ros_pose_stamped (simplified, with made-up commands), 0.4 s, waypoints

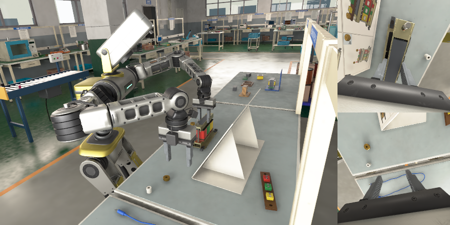R 380 -370 192, 0 0 -100, 94 -34 0, 64. L 459 123 116, 0 0 -100, -94 34 0, 36. Base. Camera 467 -997 612, -16 91 -37, 99 15 -6
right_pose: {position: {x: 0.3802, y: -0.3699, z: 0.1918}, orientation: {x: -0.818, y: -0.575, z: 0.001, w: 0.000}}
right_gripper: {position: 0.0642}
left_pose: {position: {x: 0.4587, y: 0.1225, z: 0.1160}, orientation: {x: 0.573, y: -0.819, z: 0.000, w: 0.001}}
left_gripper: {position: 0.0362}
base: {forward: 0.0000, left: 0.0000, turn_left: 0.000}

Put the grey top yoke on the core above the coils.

right_pose: {position: {x: 0.3798, y: -0.3700, z: 0.1919}, orientation: {x: -0.818, y: -0.575, z: 0.001, w: 0.000}}
left_pose: {position: {x: 0.4580, y: 0.1226, z: 0.1160}, orientation: {x: 0.573, y: -0.819, z: 0.001, w: 0.001}}
left_gripper: {position: 0.0462}
